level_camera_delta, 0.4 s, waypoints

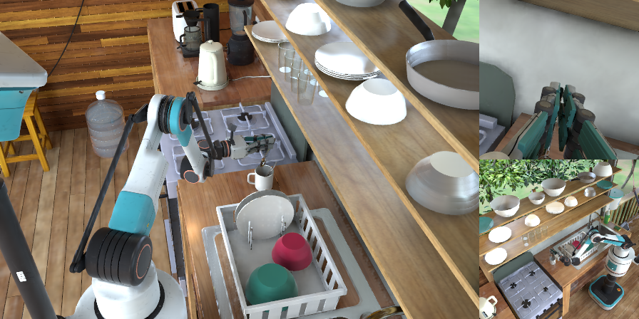R 111 1103 1488, 95 5 32, 32 -1 -95, 7. Camera 1334, 0 62 78, 100 0 0

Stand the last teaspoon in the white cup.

R500546499502502499493
